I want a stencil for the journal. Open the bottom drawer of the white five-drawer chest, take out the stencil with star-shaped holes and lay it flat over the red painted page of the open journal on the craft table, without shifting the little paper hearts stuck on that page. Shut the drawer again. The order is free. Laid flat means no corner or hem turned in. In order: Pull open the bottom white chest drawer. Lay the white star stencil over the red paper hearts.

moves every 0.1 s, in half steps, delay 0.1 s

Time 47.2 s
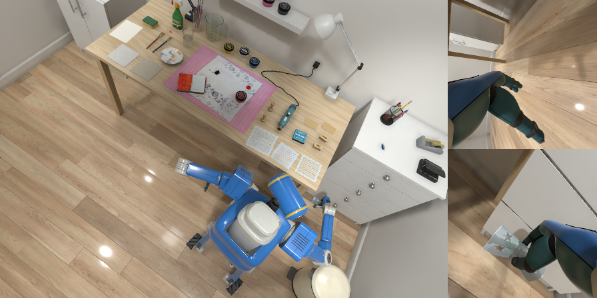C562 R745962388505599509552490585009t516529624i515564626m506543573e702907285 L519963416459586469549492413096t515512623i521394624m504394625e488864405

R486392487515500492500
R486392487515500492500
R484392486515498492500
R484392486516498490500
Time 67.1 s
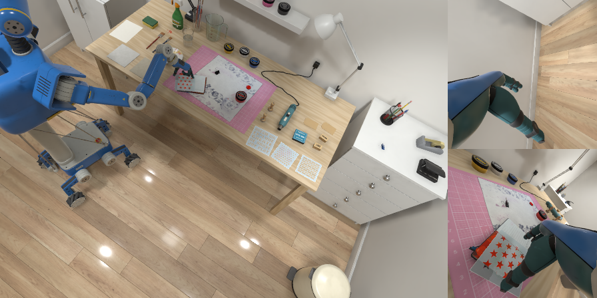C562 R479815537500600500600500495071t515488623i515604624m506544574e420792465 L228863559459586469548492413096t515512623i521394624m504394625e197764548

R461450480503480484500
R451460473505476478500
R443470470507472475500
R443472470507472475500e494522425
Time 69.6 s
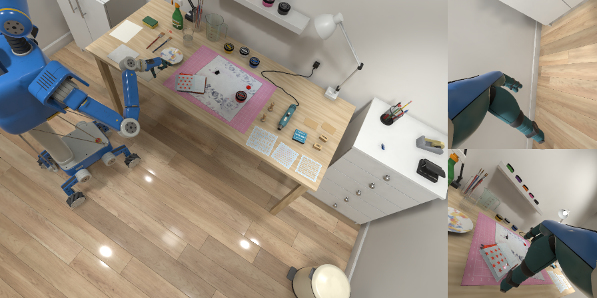C562 R450794523541588522578453542071t515488623i515604624m506544574e416799427 L228863559459586469548492413096t515512623i521394624m504394625e197764548

done
